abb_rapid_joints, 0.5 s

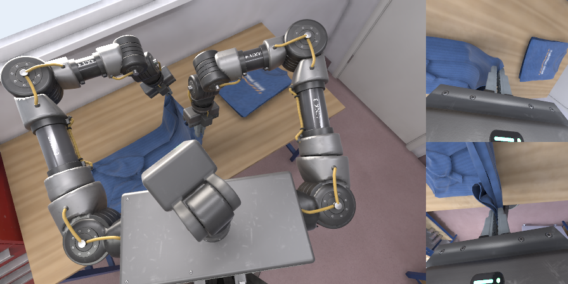R joints 108 7 -97 110 -66 25 -7, 388 7 252, -23 15 -96, 39 -89 -23, 6. L joints 110 22 -107 101 -64 6 15, 576 108 253, 22 -20 -95, 39 -88 28, 4. Torso joints 763. Base. Camera 0 -3 1021, 41 -4 -91, -13 -99 -2
T_ROB_R: MoveAbsJ [107.6,7.2,-97.4,110.2,-66.3,25.0,-7.2], vmax, fine, tool0;
T_ROB_R: g_MoveTo 6.4;
T_ROB_L: MoveAbsJ [109.7,22.0,-106.8,100.5,-63.6,5.6,15.2], vmax, fine, tool0;
T_ROB_L: g_MoveTo 3.9;
Set_torso [763.4];
Set_base [0.0,0.0,0.0];

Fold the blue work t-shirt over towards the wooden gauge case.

T_ROB_R: MoveAbsJ [107.4,12.1,-97.9,111.7,-66.9,24.5,-6.7], vmax, fine, tool0;
T_ROB_R: g_MoveTo 6.6;
T_ROB_L: MoveAbsJ [108.6,15.0,-106.6,91.0,-63.0,8.8,9.5], vmax, fine, tool0;
T_ROB_L: g_MoveTo 0.0;
Set_base [-13.5,-0.4,3.2];
